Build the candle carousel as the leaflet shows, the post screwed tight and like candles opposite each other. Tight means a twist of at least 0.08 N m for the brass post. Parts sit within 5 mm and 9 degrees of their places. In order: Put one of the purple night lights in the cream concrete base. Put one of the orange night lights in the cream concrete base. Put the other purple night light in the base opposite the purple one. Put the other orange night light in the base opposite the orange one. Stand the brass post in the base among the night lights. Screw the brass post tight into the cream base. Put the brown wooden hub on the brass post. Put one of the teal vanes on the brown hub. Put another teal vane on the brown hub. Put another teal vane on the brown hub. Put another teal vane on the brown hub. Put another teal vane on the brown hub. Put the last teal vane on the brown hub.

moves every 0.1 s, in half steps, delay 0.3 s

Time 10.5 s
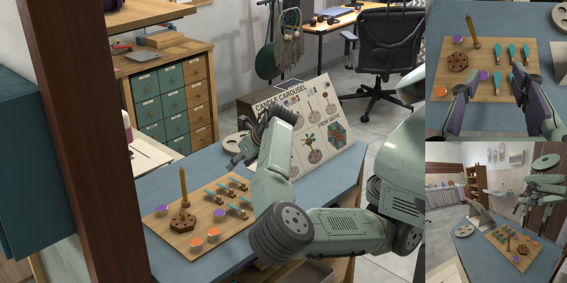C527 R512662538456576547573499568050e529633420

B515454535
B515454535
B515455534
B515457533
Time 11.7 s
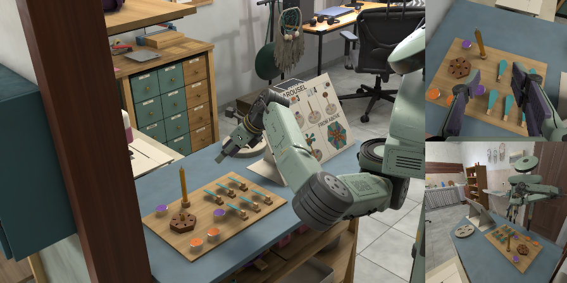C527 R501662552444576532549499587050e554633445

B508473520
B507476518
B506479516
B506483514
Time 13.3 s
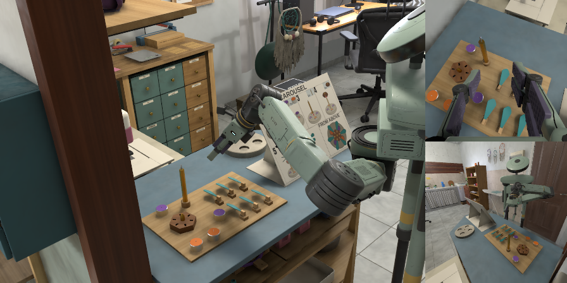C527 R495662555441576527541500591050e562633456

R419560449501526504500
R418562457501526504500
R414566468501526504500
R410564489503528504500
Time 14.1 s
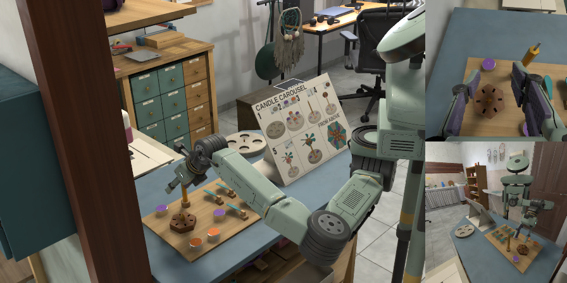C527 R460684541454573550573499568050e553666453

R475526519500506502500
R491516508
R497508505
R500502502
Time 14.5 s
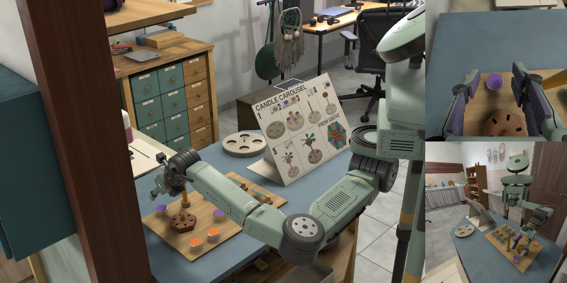C527 R450692547459573555580499561050e545671460

hold
R500500500
hold
R500502500
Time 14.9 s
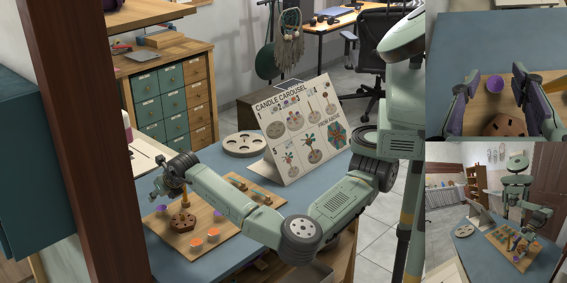C527 R450694548459573555580500561050e544672461

R498512500500502500500
R498524500
R498534500
R498540500500500502500
R500536500
R500528500
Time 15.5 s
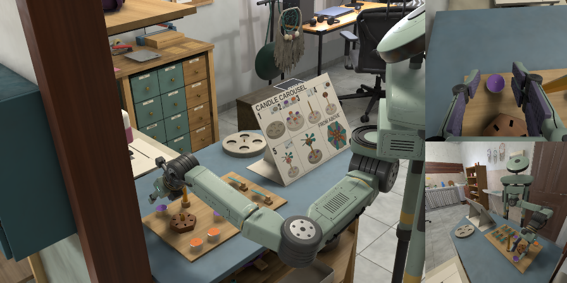C527 R449697548459573555580500560050e545675461

R500514500
R500506500
hold
R500500500498500500474
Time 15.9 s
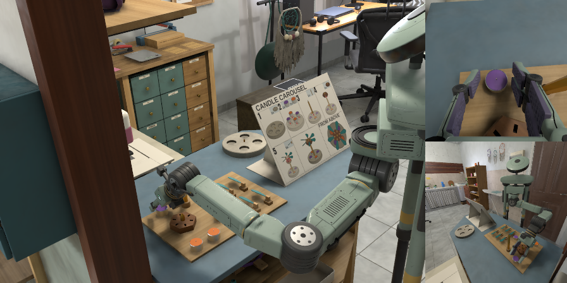C527 R449704548458572555580500560050e545678461

hold
R500500500500500500500
hold
hold
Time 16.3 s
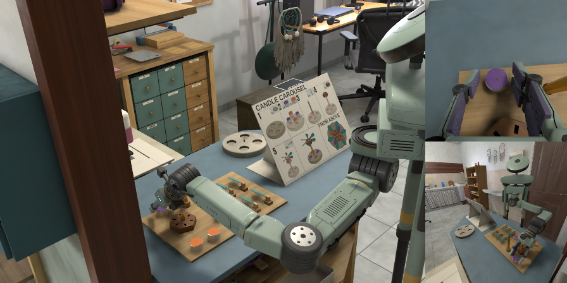C527 R449704548458572555580501560049e545678461

hold
hold
hold
hold
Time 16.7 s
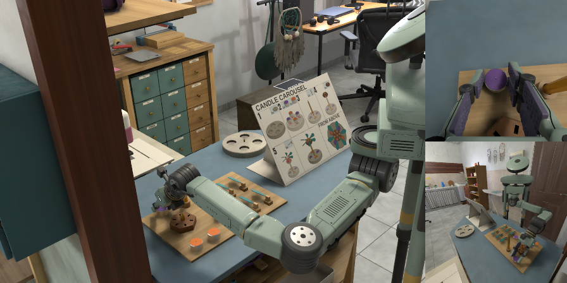C527 R449704548458572555580501560037e545678461

hold
R500478500500502500500
R502454500500504500500
R502424500500508500500
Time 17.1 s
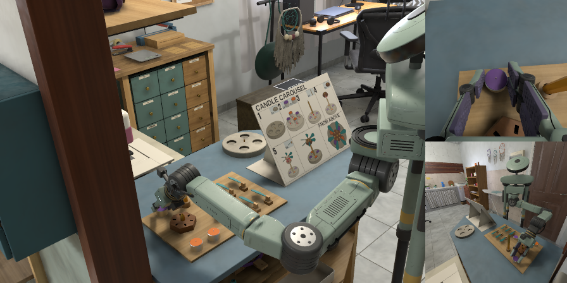C527 R449704548458572555580501560037e545678461

R500402502500510500500
R501388506500514498500
R505390515500516500500
R516404542500522500500
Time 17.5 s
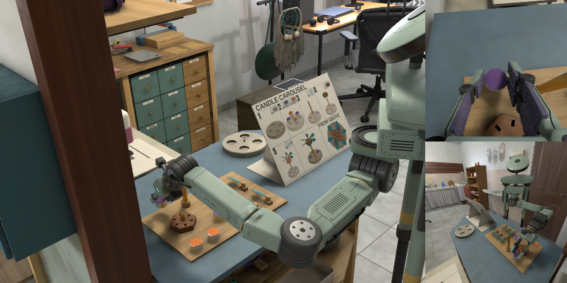C527 R449693548460572557582501557036e544674461

R526430570500526500500
R533462595500528500500
R539492606500528500500
R541510606500526500500
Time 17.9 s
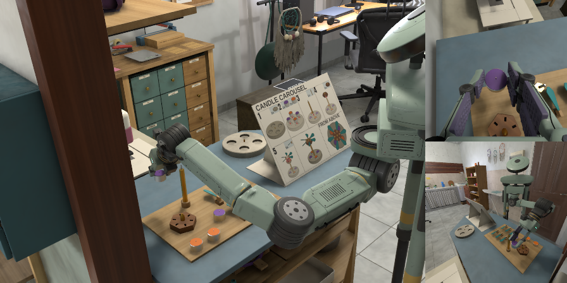C527 R452670556470573562590500543036e538661468

R545516605500526500500
R551518606502526500500
R553518602502526500500
R557516601500526500500
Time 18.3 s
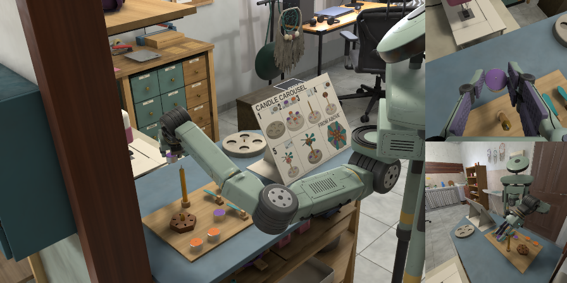C527 R460670575482573566596500526036e532660476

R558516599500526500500
R560516598500524500500
R562518596500524500500
R564516595500526500500
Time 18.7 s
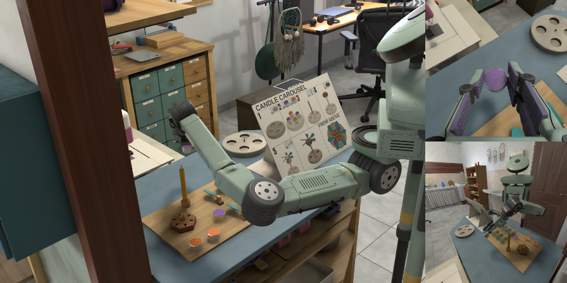C527 R471674597494573568600500508036e525662486

R566516595502526500500
R565516593502524500500
R565516593500526500500
R566516595500526500500
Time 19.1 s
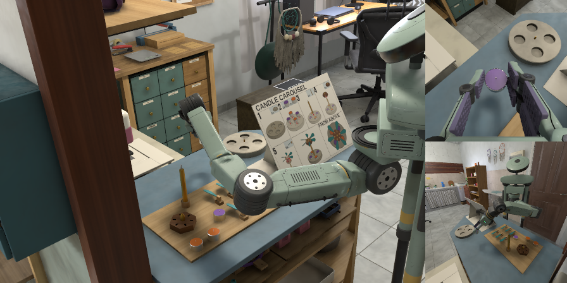C527 R484677618507573568599500489036e520663499

R566516595500526500500
R568516595502524500500
R568516595502524500500
R566518595500526500500
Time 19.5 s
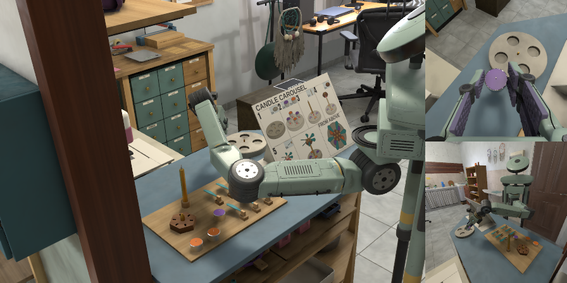C527 R499681640521573565595500469036e516664519

R563522592500526500500
R556536579500520502500
R543546563502516502500
R526544538
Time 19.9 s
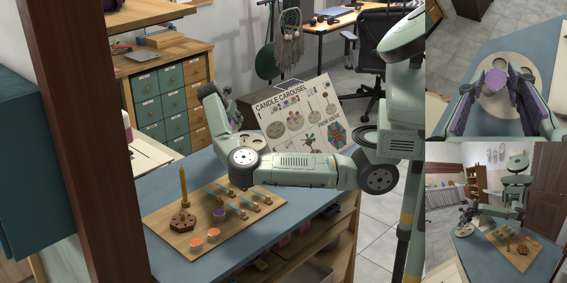C527 R513685660534573560587499451036e516665540

R512536518500504500500
R503522504
R500512500
hold
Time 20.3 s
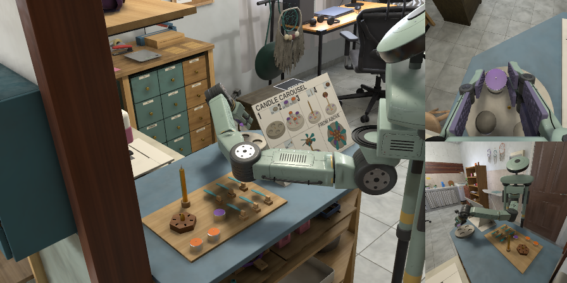C527 R520694669538573557583500445036e518670548

hold
hold
hold
R498510498502500500500
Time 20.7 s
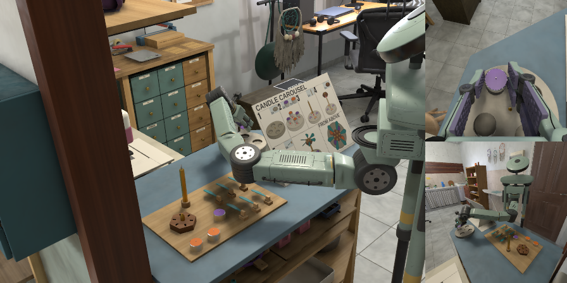C527 R520696669538573557583500445036e518671548

R498522498
R498526498
R500524498
R500518500
R500516500
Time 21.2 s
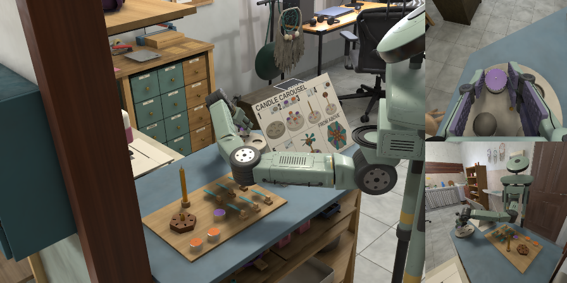C527 R519698669538572558583500445036e518672547

hold
R500504500
hold
hold
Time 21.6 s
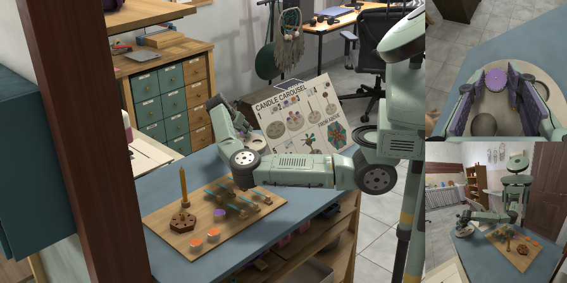C527 R519702669538572558583501445036e518674547

R500500500500500498511
hold
hold
hold
hold
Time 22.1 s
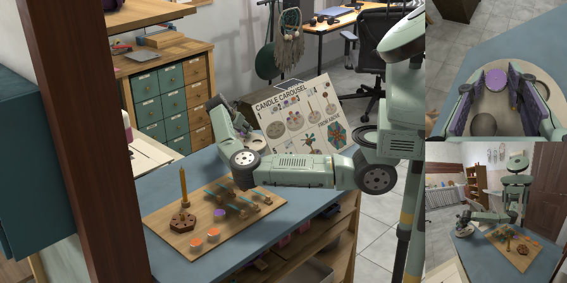C527 R519702669539572558583500445044e518675547

hold
R500480500500498500500
R498460498500494500500
R484452481500484500503
R470460463500472500500
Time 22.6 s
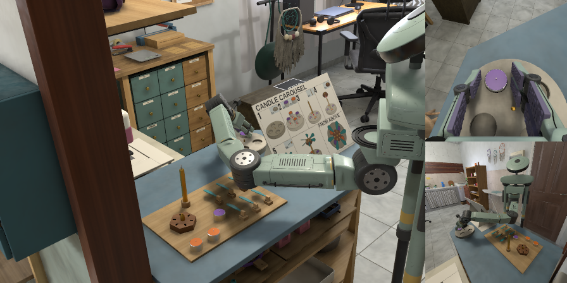C527 R519701669538572558584500445048e518674547

R452474444498464500500
R446488435498464498500
R441498430500462498500
R441500426500460498500
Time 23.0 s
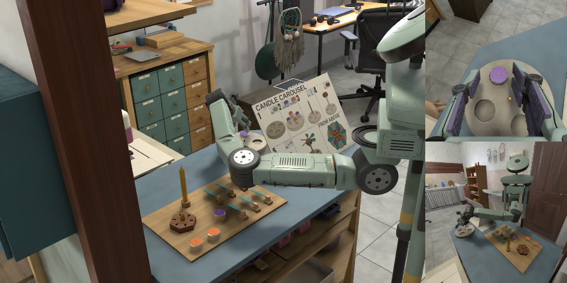C527 R515693663529572563591500458051e516670541

R443498426498462498500
R447498427498462498500e507486423
R450500424498462498500e512486424
R456500423498462498500e515480424
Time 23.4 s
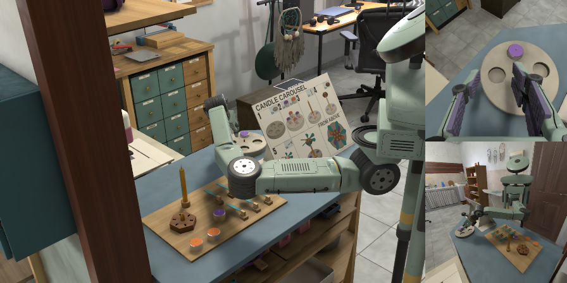C527 R503692649512573568599498485051e515667523

R464500419498462498500e519480423
R470496420498462498500
R475500415498460498500
R479500414498462498500
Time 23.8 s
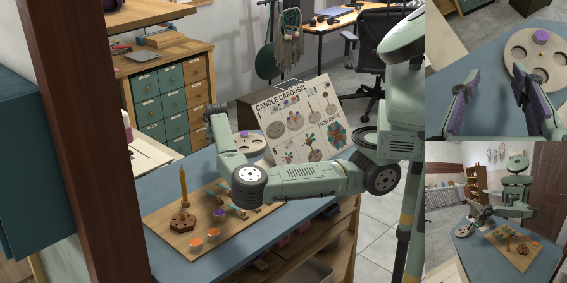C527 R492692630491573567599497516051e519662503

R485500413498462498500
R488500411498460498500
R494500409498460498500
R498500407498460498500
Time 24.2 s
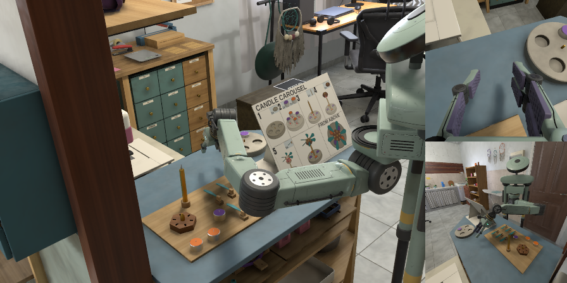C527 R488692613473574561590497543051e525657488

R502498408498462498500
R504498405498462498500
R504498405498460498500
R504500407498460498500
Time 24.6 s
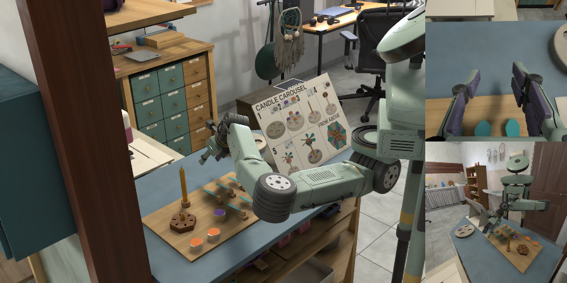C527 R487692596459575552577497564051e532653477

R504500407498460498500
R502500408498462498500
R503498404495462497500
R504500405495462497500
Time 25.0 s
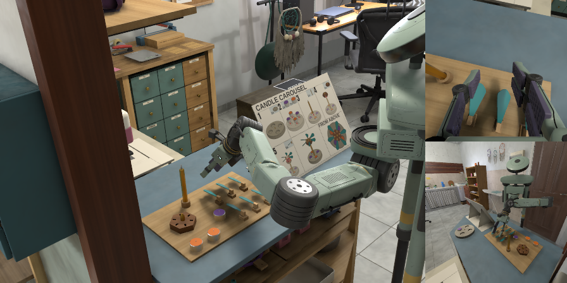C527 R488691574446576536552497585051e544648464

R506500405498460498500
R504500405498460498500
R504498407498460498500
R504500405498460498500
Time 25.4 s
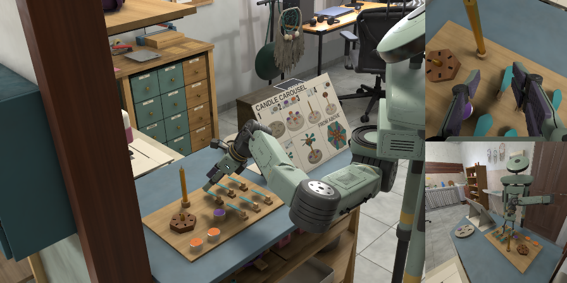C527 R489691554439577519527498596051e555645456

R506500405498460498500
R504500407498462498500
R505502413498464498500
R505508424498468498500
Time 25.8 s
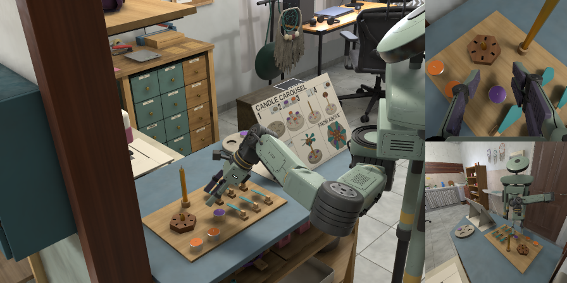C527 R490691536437577503502498600051e562644452

R504512448498478498500
R502514467498486498500
R501512485
R499508494
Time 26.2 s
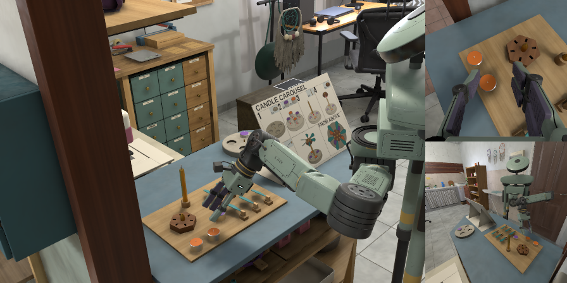C527 R492692518439578486477499597051e572643447

R500506500500498500500
R500502500
hold
hold
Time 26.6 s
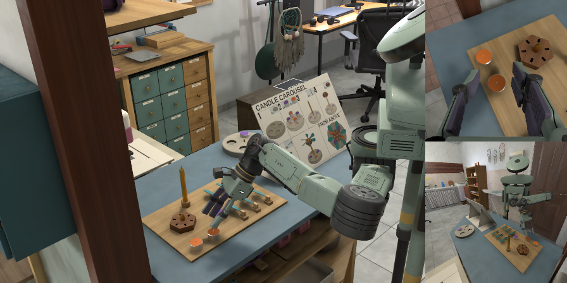C527 R492694516440578484474500596051e572643447

R500512502
R500524502500502500500
R500536502
R500538502e496508499
R500536502e494506501
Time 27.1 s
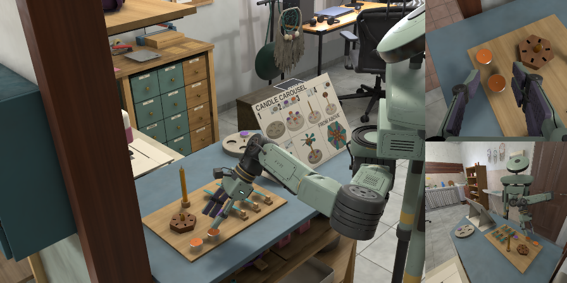C527 R492696517440578483473500596051e571644447

R500526500e494508501
R500514500e498510498
hold
hold
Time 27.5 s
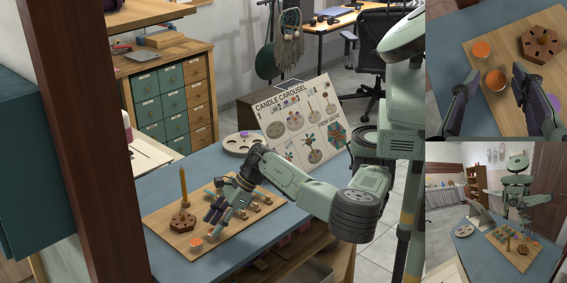C527 R492702517440578484474500597051e571646447

R500500500500500500474
hold
hold
hold
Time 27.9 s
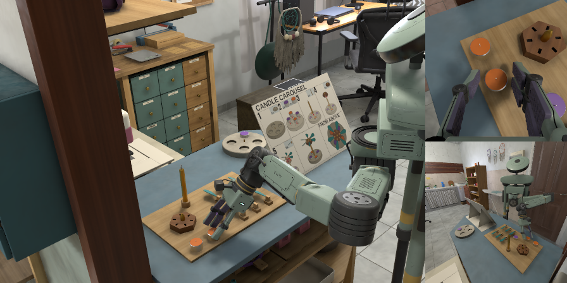C527 R492704517440578484474500597051e570647447

hold
hold
hold
hold
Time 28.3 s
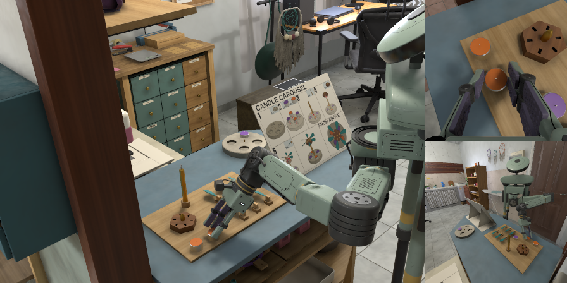C527 R492704517440578484474500597037e570647447

hold
hold
R500480500500504500500
R500458502500508500500
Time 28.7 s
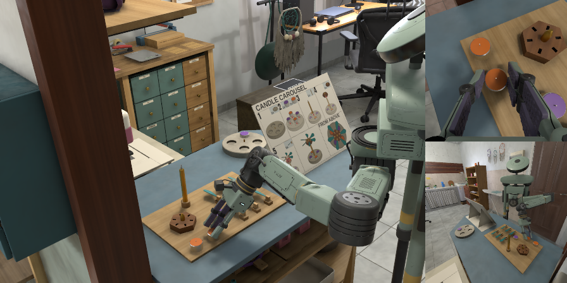C527 R492704517440578484474500597037e570647447

R501442514500520500500
R500442531500530500500
R500458551500536500500
R501478567500540500500
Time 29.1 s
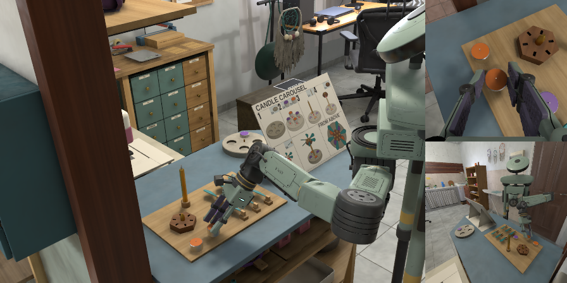C527 R492699517439578487478500598037e572645446

R501494577500540500500
R501498579500540500500
R503500579500540500500
R503500579502540500500
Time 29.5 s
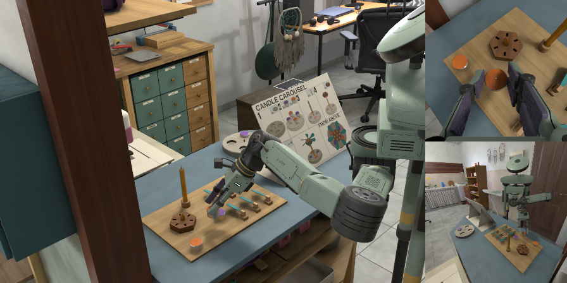C527 R492691529438578503505500600037e573644446

R502500581502540500500
R502500581500540500500
R504502581500540502500
R504500583502540502500
